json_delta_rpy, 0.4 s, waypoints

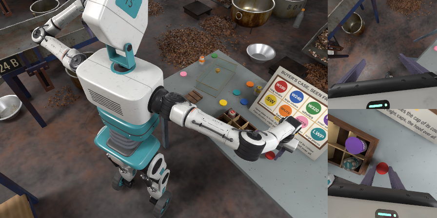R 287 -666 48, 0 0 -100, -6 -100 0, 45. L 366 424 321, 26 15 -95, 50 -87 0, 128. Base. Camera -435 -537 1109, 51 35 -78, 53 -84 -3

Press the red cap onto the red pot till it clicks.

{"right": {"position": {"x": 28.0, "y": 62.7, "z": 57.8}, "rotation": {"roll": 0.0, "pitch": 0.0, "yaw": -0.5}, "grip": 0.28}, "left": {"position": {"x": 0.1, "y": 0.0, "z": 0.0}, "rotation": {"roll": -0.1, "pitch": 0.0, "yaw": 0.0}}}
